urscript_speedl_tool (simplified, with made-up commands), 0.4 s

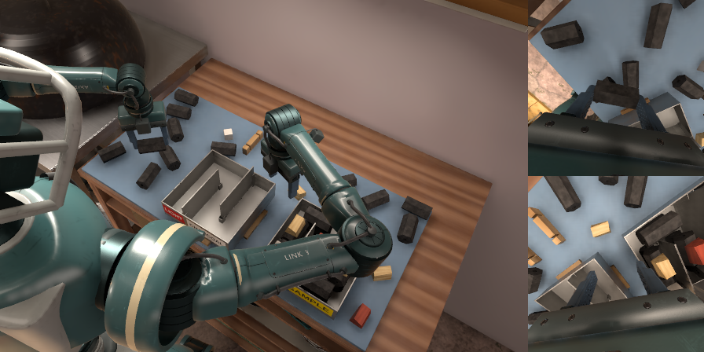R 57 805 580, 5 100 -2, 57 -4 -82, 70. L -294 819 722, 0 100 0, 98 0 20, 70. Base. Camera 944, 1 80 60, 100 -1 0

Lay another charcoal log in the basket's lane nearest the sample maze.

right: speedl(in_tool([0.152, 0.151, 0.026, -0.08, 0.06, 0.68]), a=5)
right: rq_move(70)
left: speedl(in_tool([-0.091, 0.047, -0.021, 0.01, 0.00, -0.51]), a=5)
left: rq_move(104)
set_base([0.000, 0.000, 0.000])
